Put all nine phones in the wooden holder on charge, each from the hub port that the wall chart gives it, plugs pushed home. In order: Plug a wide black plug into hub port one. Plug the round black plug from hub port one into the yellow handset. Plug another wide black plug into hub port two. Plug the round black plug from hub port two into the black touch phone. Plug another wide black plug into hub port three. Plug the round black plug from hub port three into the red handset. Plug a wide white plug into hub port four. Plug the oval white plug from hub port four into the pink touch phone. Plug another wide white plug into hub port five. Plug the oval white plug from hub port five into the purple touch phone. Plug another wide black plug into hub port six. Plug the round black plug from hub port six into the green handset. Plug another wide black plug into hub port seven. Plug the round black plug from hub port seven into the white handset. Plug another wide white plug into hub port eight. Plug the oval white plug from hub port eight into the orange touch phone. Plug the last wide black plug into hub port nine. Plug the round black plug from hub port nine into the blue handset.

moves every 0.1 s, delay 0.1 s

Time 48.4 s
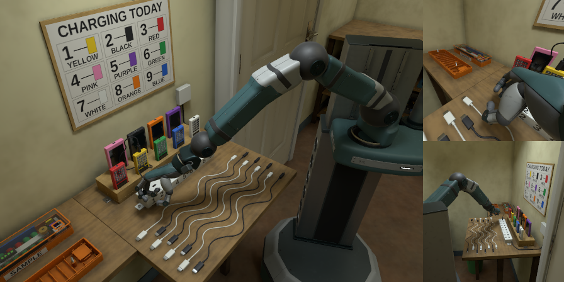C536 R461674405480584450406497534015t517525606i517569608m507543574e568579443

R499506495
hold
hold
hold
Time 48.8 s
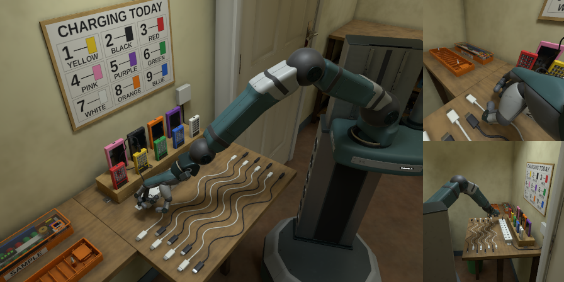C536 R461677403480583449406498534015t517525606i517569608m507543574e566582442

R496508489499499500500
R492516479498499499500
R491520475498499499500
R492517479498499500500
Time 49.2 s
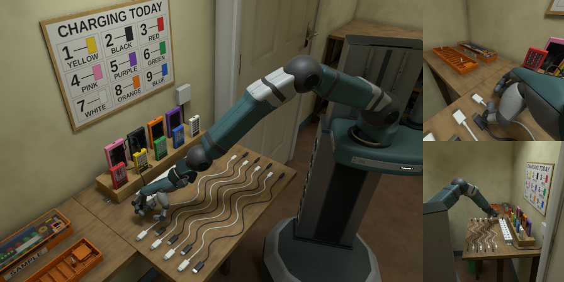C536 R459682397481583447406499533015t517525606i517569608m507543574e564586440

R494513483
R495511487499499500500
R497509491
R498508495
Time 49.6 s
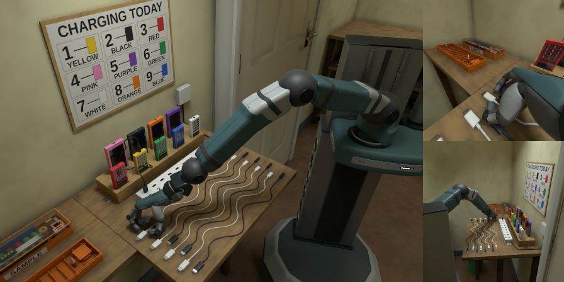C536 R456687391482582446405500531015t517525606i517569608m507543574e562594436

R499506497
R500505499
hold
hold
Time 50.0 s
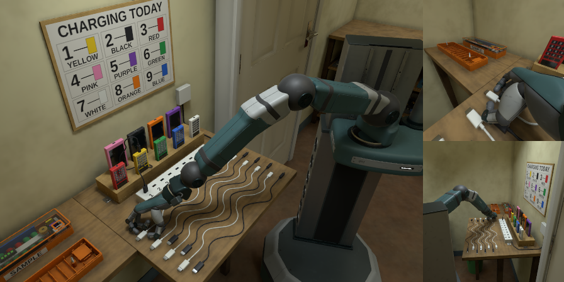C536 R456689390482582445405500531016t518525606i517569608m507543574e561597436

Rt499499500
Rt500505500i501495500
hold
Rt500504500i501495500
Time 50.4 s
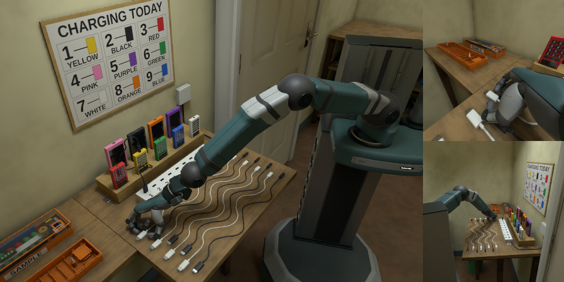C536 R456689390482582445405500531015t518526606i517568608m507543574e561597436

Rt499503500i500495500
Ri500495500
Rt498498500i500495500
Rt499496500i501495500
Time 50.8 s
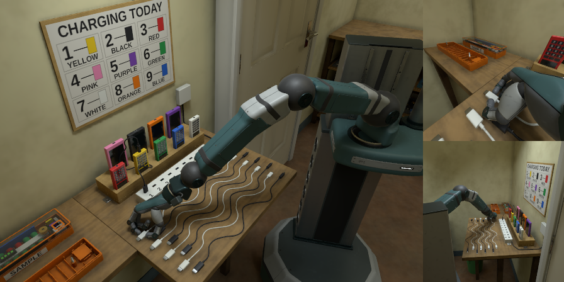C536 R456689390482582445405500531007t518530607i518561608m507543574e561597436

Rt499499500i500499500
Rt500504499i501498499m500500499
Rt500508498i501496497m500500497
Rt500509497i501494496
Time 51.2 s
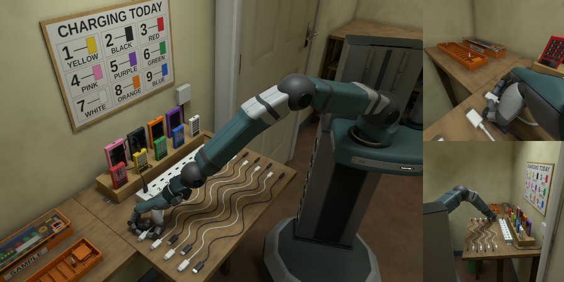C536 R456689390482582445405500531006t519530606i519558608m507543574e561597436

Rt500506497m500500497
Rt500507497i501492496m500500497
Rm500500497
R500502500m500500497
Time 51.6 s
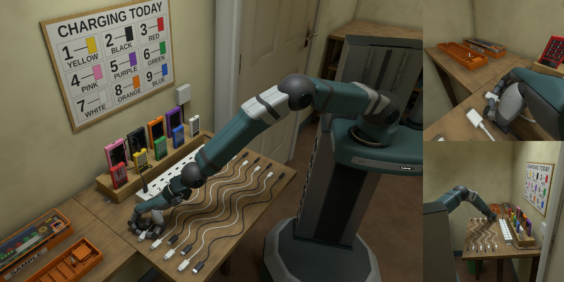C536 R456689390482582445405500531004t518532606i518559607m507543570e561597436

Rm500500497
hold
Rm500500497
R500499500
R500493500
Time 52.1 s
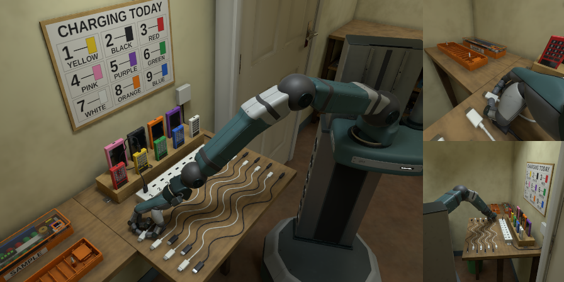C536 R456689390482582445405500531003t518533606i518559608m507543566e561597436

R500485500t500505497i502492496m500501498
R501477499t500502499i501494498
R501475500504496502500t500501499i501495498
R500477502510490505500
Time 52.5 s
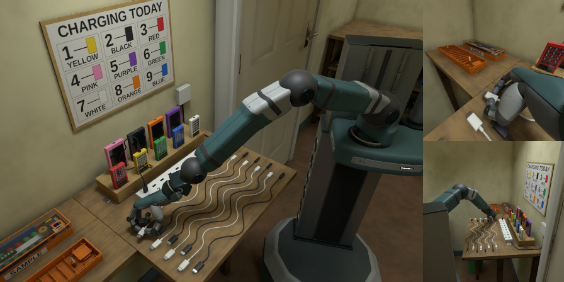C536 R456684390482582445405500531004t518533606i519559608m507544564e562593436

R500480504515486508500m500500501
R501484504519483510500
R502487504521481512500
R502490504521481512500
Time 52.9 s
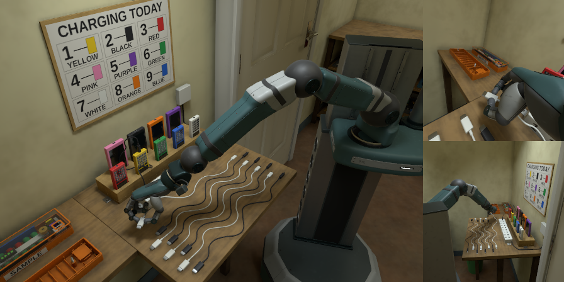C536 R456676391482588457402488516004t518533606i518559609m507544564e565587437

R502490504521482512500
R502491504522482511500
R502490505522482512500
R503492508522483512500
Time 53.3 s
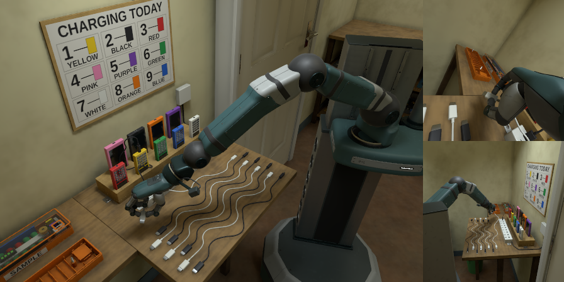C536 R456671395473595483407470478004t518533606i518559609m507544564e567583438

R504494510522484512500
R504495511523484512500
R504495511524484512500
R503495512524485512500
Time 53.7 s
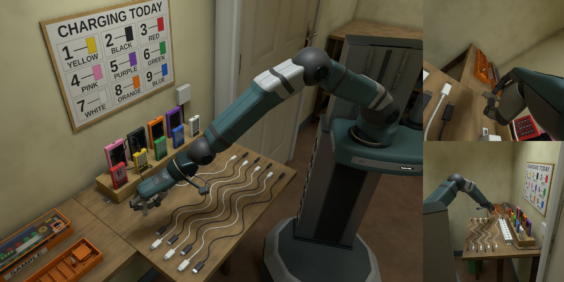C536 R457669399458590506422467446004t518533606i518559609m507544564e569579439

R504496513524485512500
R504496514524486512500
R504497521524488512500
R505498535524490512500
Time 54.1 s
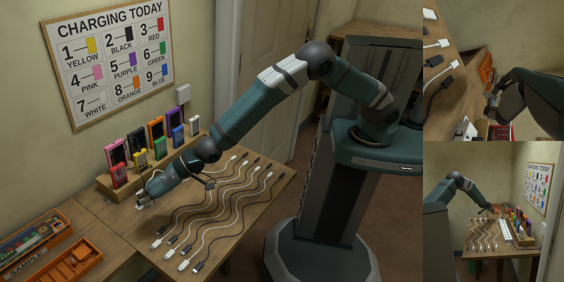C536 R458666405439576524442478422004t518533606i518559609m507544564e571576440

R506500546522494510500
R506502552517498507500
R501506547512501505500i501495497
R495511536507502503500t500502499i501494496
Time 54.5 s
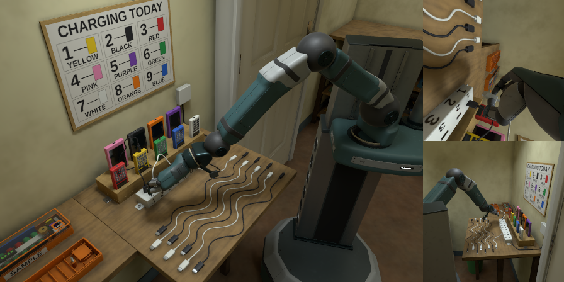C536 R460665420427558536452495412004t518533606i518559609m507544564e572572445

R492514523504502501500t500501499i501495497
R492513513501502500500
R494509507
R497504504
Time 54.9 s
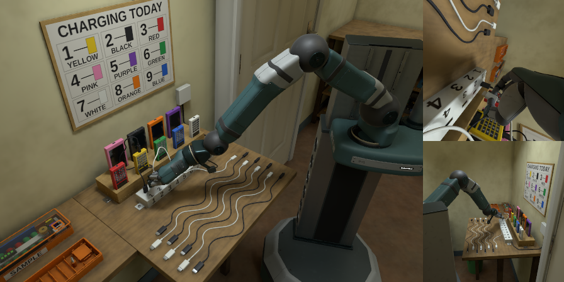C536 R458670433426552543450501413004t518532607i519558608m507544564e569575449

hold
hold
hold
R500503499502499500500
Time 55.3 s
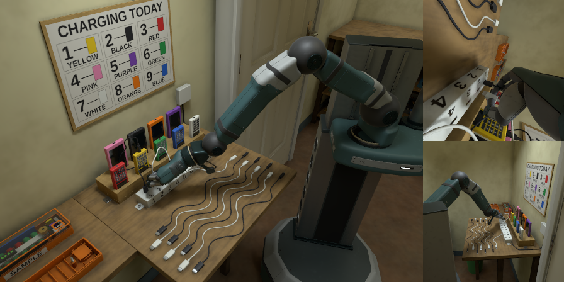C536 R457671434426552544450501414004t518532607i519558608m507544564e568576449

R499506499503498500500
R499507499
R500506500
R501505500
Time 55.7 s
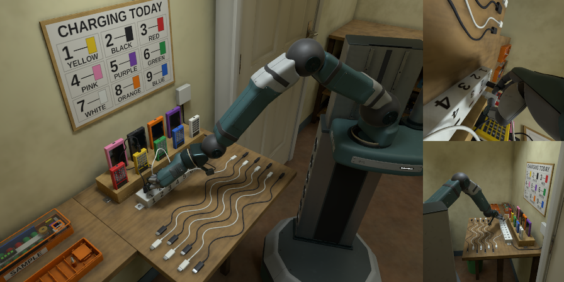C536 R456673434426550544451503413004t518532607i519558608m507544564e567578449

R500505500
R499504500
R500503500
R500503501
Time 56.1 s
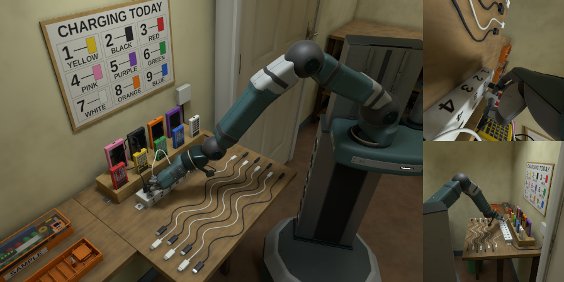C536 R457675434426550544451503413004t518532607i519558608m507544564e566579448

Rt500503499i501494497m500500499
Rt500503498i501493496
Rt500504498
Rt501507496i502490494
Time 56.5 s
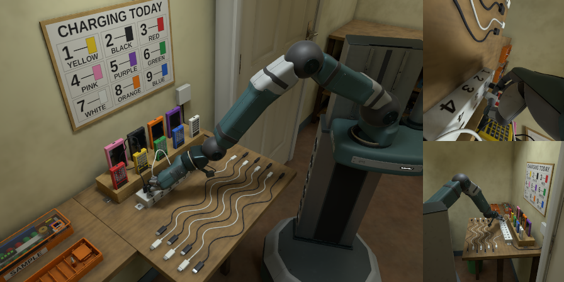C536 R457675434426550544451503413004t518532607i518558608m507544564e566579448

R500501500t501514493i503485490m500500501
R500502500t502518489i504481486
R500505501m500501500
R501508501t503520489i504479486
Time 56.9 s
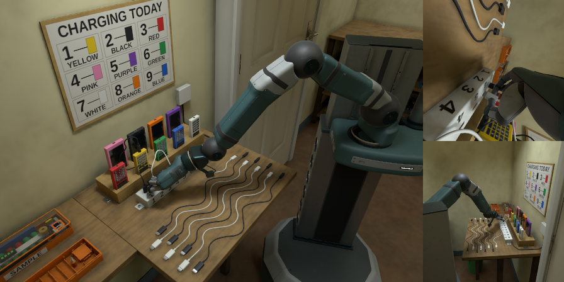C536 R457675434425550544451503413004t518533607i519558608m507544564e566579448

R501511501
R501513501m500500499
R501512502
R501510503
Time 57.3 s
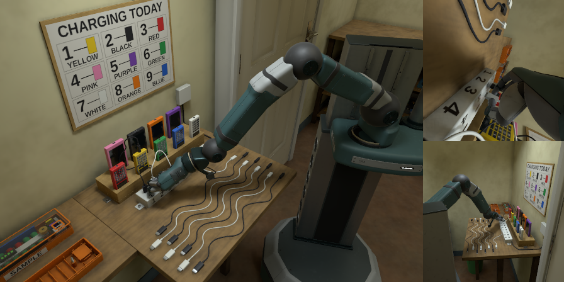C536 R457676434425550544451502413004t517533607i518558609m507545563e566580448

hold
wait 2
R501504502t503515492i504484489
R501501502t501505498i501494497
R501501502500500499500t500499500i500501500
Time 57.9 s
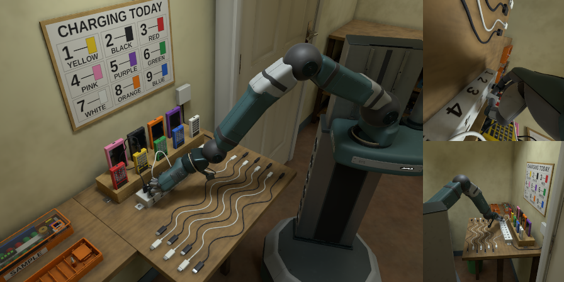C536 R457677434425550544451503413004t517533607i518558609m507545563e565581448

Rt500496501i500503500
Rt500494502i500505500
Rt500493501i499508499m500499505
Rt500497499i499508498m500499506
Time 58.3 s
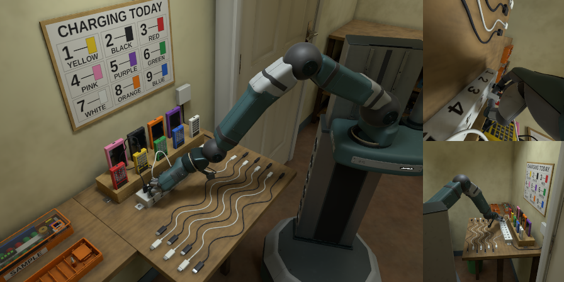C536 R457677434426551544451503413007t517531607i518561609m507545563e566580448

Rm500500506
R502498499i500502500m500500506
R512492491500498500500i500499501m500500505
R523486484502496499500m500499504
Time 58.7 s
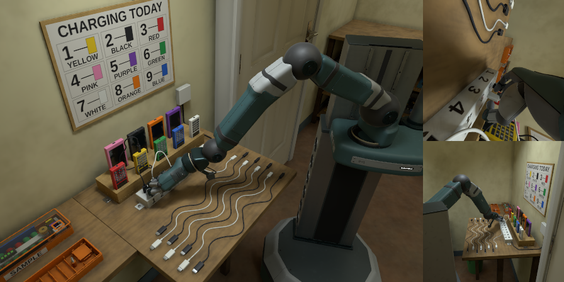C536 R457677434426551544451503413015t517527607i517569607m507544570e566580448

R530484489508494493500i500498500
R532486500514492486500
R530491511518491481500
R527495517519490479500
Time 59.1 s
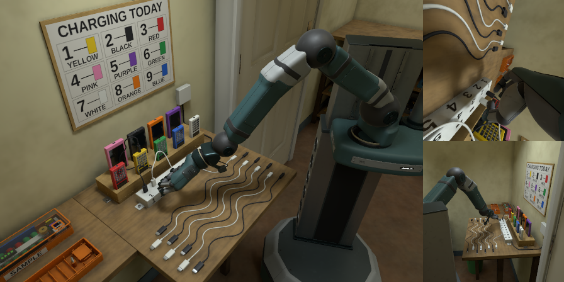C536 R469672431427553543459517410013t517527606i517567608m507543574e574570447

R525498519519489478500
R524498520517489478500
R524497520516488478500
R524497521515487477500
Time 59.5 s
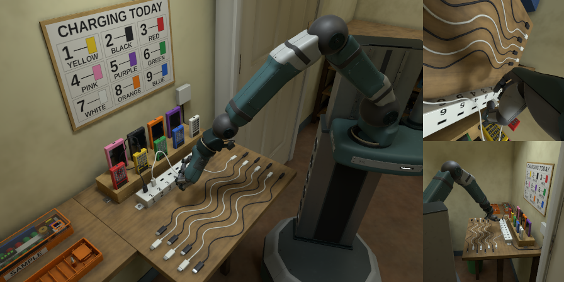C536 R480671438437561548483550415013t517527606i517567608m507543574e579563450

R524498521513486476500
R524498522511485476500
R524497522510485475500
R524497522508485474500
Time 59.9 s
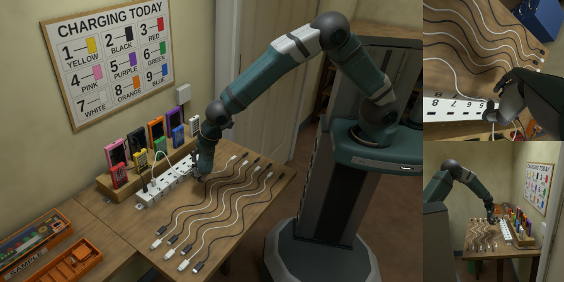C536 R490670445447569549514564425013t517527606i517567608m507543574e580562452

R524498522506485474500
R524498522504485474500
R524498522501485474500
R524498521499485473500
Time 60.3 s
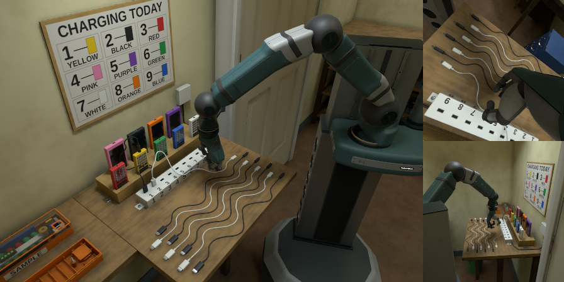C536 R501669453462580546552560439013t517527606i517567608m507543574e577565455

R524498521497486473500
R524498521495487473500
R522500519494489475500
R520502517493491478500
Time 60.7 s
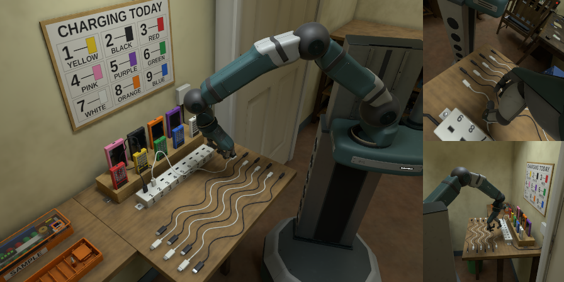C536 R512669463485591538582533453013t517527606i517567608m507543574e571571459

R516509514494494483500
R511514511496497489500
R506516507
R503513504500501498500
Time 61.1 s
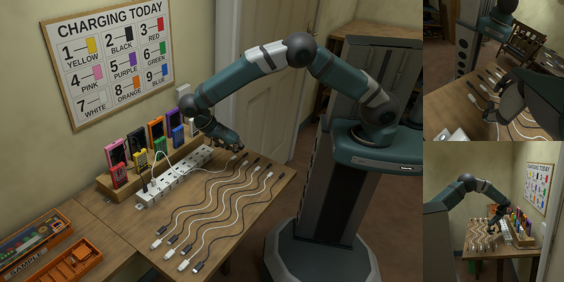C536 R521672470509595529592503462013t517527606i517567608m507543574e565578462

R502508501
R500503500500500500500
hold
hold
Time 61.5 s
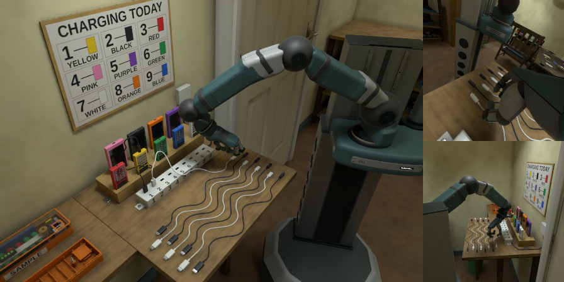C536 R521676471511595528592501461013t517527606i517567608m507543574e564580463

R504512509499501500500
R508524517498502500500
R509527519498502500500
R507522514498502500500
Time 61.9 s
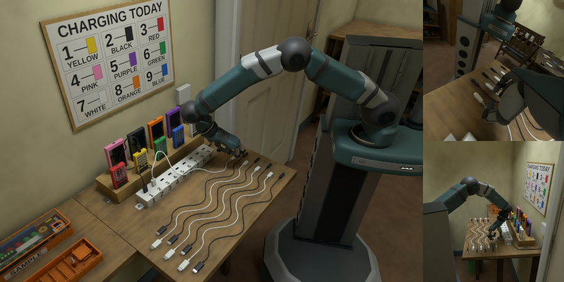C536 R522679473511596527592501460013t517527606i517567608m507543574e563582465

R504516509
R502513505500501500500
R501509502
R501507500
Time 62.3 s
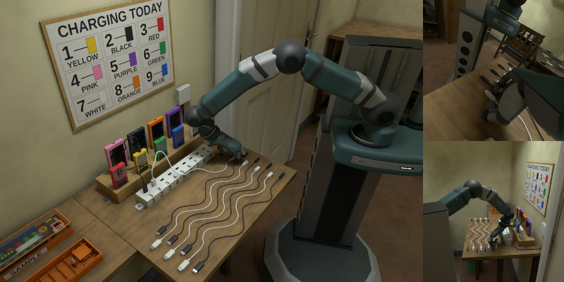C536 R525688479512596525591500458013t517527606i517567608m507543574e562585469

hold
hold
R500502500500500500500t500504500i500495500
hold
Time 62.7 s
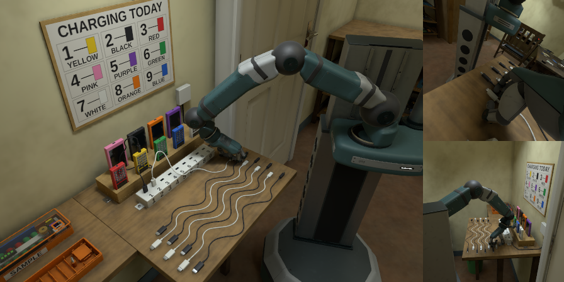C536 R525690479512596525591500458013t517527606i517567608m507543574e561586469

hold
Rt500503500i501495500
Ri501495500
hold
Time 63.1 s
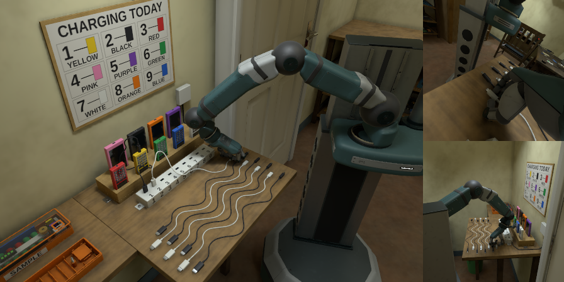C536 R525690479512596525591500458008t518530606i518563608m507543574e561586469

Rt500503500i500496500
hold
Rt500503500
Rt500499500i500499500
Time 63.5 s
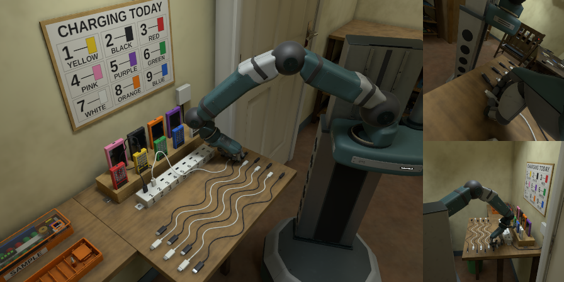C536 R525690479512596525591500458003t518533606i518558608m507543574e561586469

Rt501506497i502493496m500500499
Rt502514493i503486492m500500497
Rt502518490i503483489
Rt502517491i503484490m500500497
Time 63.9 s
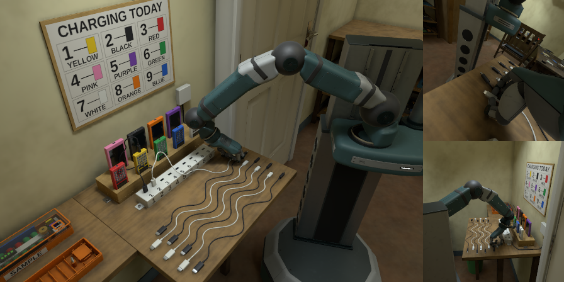C536 R525690479512596525591500458000t518535605i519557607m507543573e561586469

Rt502516491i503485491m500500497
Rt502515492i503486492m500500497
Rt501513493m500500497
Ri502488493m500500497
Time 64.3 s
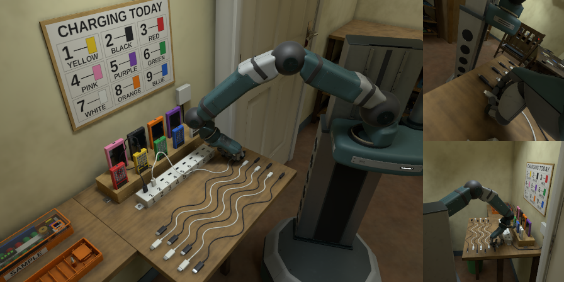C536 R525690479512596525591500458000t518535606i519556607m507543569e561586469

R500500500t501511495i502489495m500500497
R500496500t501510495i502490495m500500497
R501490500i499490495
R501482499t501508496i499492496m500501498
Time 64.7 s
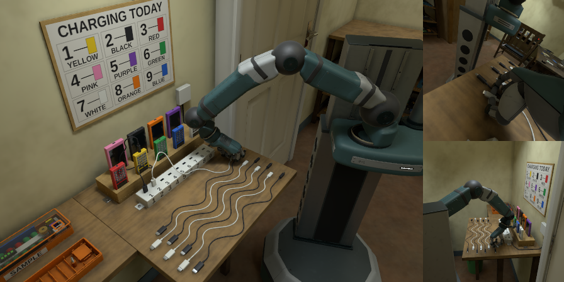C536 R525689479512596525591500458000t518535606i522556608m507544565e562586469

R498476499501500501500t501504498i498495498
R490473498503503507500t501503499i499496498
R482473496506506514500i499497498m500500501
R475475494508509520500t500502499m500500503
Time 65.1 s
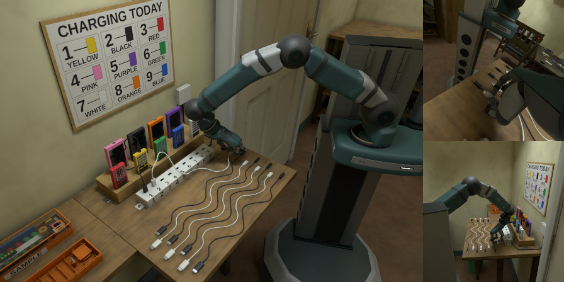C536 R523680479508596527590504456000t518535607i519556609m507544563e565579468

R469478493509511524500
R467479493508513526500m500500503
R467480493506513526500
R467480493504513526500t500504498i501496498
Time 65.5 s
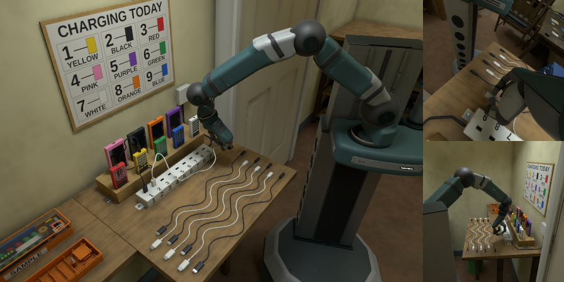C536 R510670476483590539575538446001t517534607i519556608m507544566e572569465

R466480493503514527500m500500499
R466481494501515527500t500505498i501495498
R466481494499515527500i501495497m500500497
R466481493498514526500
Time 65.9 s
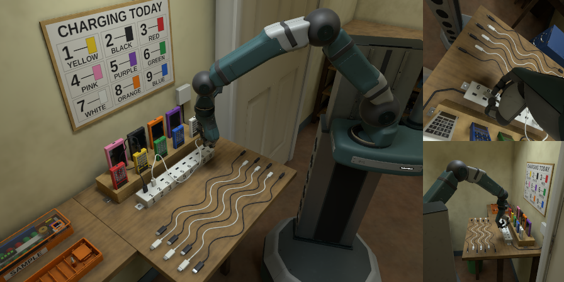C536 R495661474460577549543563435001t517534606i519556609m507544566e579562463

R466481493496514526500m500501498
R466481492494514527500
R466481492493513527500
R466481492492512526500
